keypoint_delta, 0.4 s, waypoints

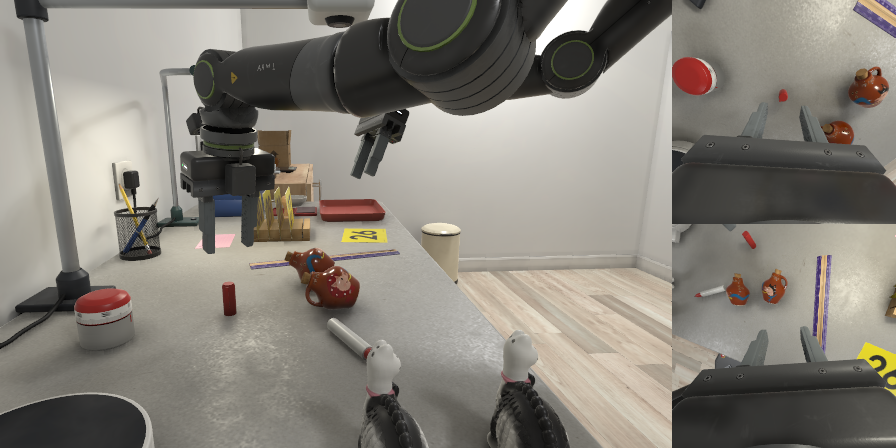R 51 74 792, -35 87 -34, -41 19 89, 45. L -149 147 564, -10 99 14, 79 0 61, 45. Camera 259, 0 22 98, 100 1 0

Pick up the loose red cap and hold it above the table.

R500500500 L498508500
